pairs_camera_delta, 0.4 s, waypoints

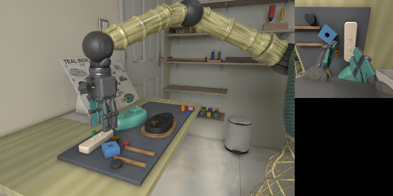R -138 77 588, 1 97 25, -75 -16 64, 49. Camera 306, 0 -97 -25

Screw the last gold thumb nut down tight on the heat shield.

position x=-31 y=+20 z=-9 rotation rx=-0.1 ry=-15.2 rz=-3.5
